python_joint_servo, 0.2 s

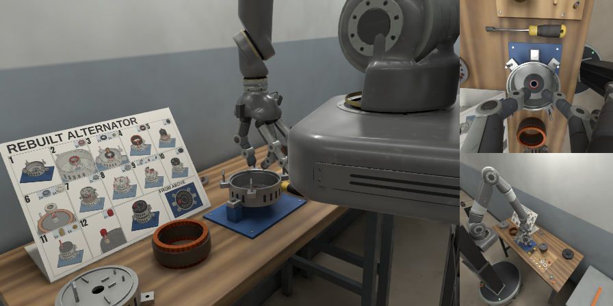R joints 21 27 -16 132 13 26 135, 375 -227 134, 1 0 -100, -96 28 0, 20, tips 0 -23 176, 30 125 157, 0 20 178, -30 121 160. Torso joints 855. Base. Camera 21 530 433, 47 -82 -31, -88 -48 -7
arm.servo_j([0.369, 0.475, -0.281, 2.309, 0.235, 0.454, 2.361])
arm.gripper.move(0.020)
arm.move_thumb(0.000, -0.023, 0.176)
arm.move_index(0.030, 0.125, 0.157)
arm.move_middle(0.000, 0.020, 0.178)
arm.move_ring(-0.030, 0.121, 0.160)
torso.move(0.855)
base.move(0.000, 0.000, 0.000)

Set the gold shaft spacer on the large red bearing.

arm.servo_j([0.411, 0.452, -0.321, 2.282, 0.184, 0.521, 2.362])
arm.gripper.move(0.000)
arm.move_thumb(0.000, -0.012, 0.171)
arm.move_index(0.030, 0.121, 0.160)
arm.move_middle(0.000, 0.003, 0.170)
arm.move_ring(-0.030, 0.122, 0.159)
